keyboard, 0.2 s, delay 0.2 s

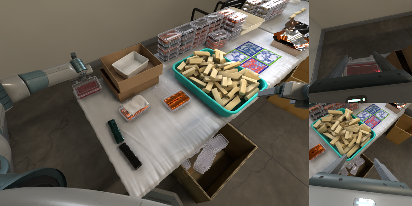R 489 451 368, 16 81 56, 96 0 -28, 108. L -468 660 701, -36 76 53, 83 0 56, 99. Base. Head 13 53. Camera 733, 0 80 60, 100 0 0

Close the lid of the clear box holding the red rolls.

L> f1 x1
